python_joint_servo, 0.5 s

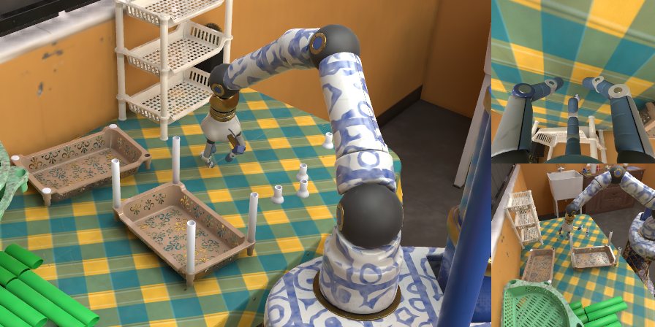R joints 90 55 34 84 -52 41 -26, 261 -572 42, 1 -28 -96, 99 -13 5, 35, tips 0 -26 147, 22 13 147, -22 13 147. Torso joints 464. Camera 444 1074 1119, -13 -82 -55, -99 11 6
arm.servo_j([1.572, 0.958, 0.594, 1.465, -0.903, 0.721, -0.461])
arm.gripper.move(0.035)
arm.move_thumb(0.000, -0.026, 0.147)
arm.move_index(0.022, 0.013, 0.147)
arm.move_middle(-0.022, 0.013, 0.147)
torso.move(0.464)

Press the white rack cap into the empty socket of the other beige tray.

arm.servo_j([1.518, 0.963, 0.511, 1.386, -0.729, 0.725, -0.051])
arm.gripper.move(0.036)
arm.move_middle(-0.022, 0.012, 0.147)
